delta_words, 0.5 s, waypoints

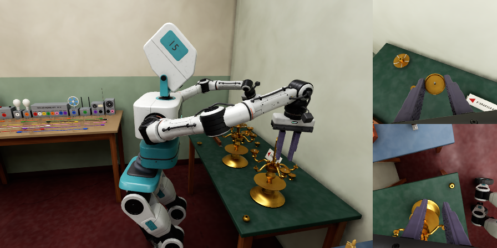R 379 385 721, 1 100 8, -99 -1 17, 32. L 511 421 1465, 47 77 44, 68 0 -73, 42. Base. Camera 741, 1 34 94, 100 -2 0

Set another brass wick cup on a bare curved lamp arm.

R right 0 L right 43 up 19 near 171 cw 23 close 10 B500500500
